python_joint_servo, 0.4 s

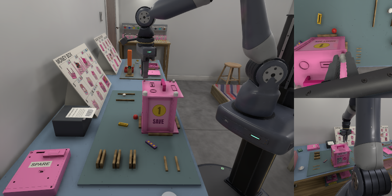R joints 41 32 80 0 68 -25, 413 -306 205, -1 0 -100, -27 -96 0, 16. Torso joints 506. Base. Camera 797 305 443, -49 -75 -44, -84 53 4
arm.servo_j([0.714, 0.563, 1.402, -0.003, 1.181, -0.441])
arm.gripper.move(0.016)
torso.move(0.506)
base.move(0.000, 0.000, 0.000)

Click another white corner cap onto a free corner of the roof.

arm.servo_j([0.715, 0.575, 1.399, 0.001, 1.180, -0.444])
arm.gripper.move(0.009)
